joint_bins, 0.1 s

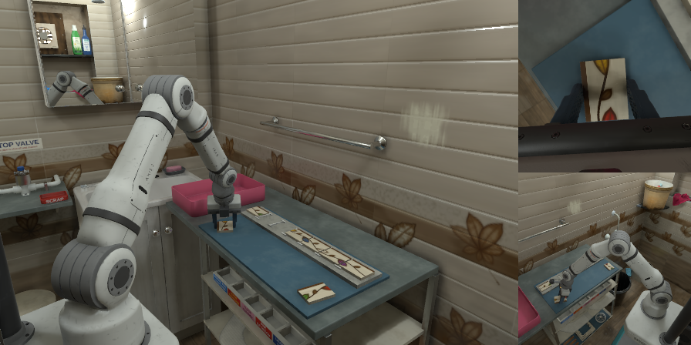R joints -25 37 103 25 22 -48, 595 292 25, 22 28 -93, 78 -62 0, 55. Torso joints 481. Camera -126 -623 560, 67 69 -28, 71 -70 -1

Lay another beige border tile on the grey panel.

128 124 128 124 132 132 109 128
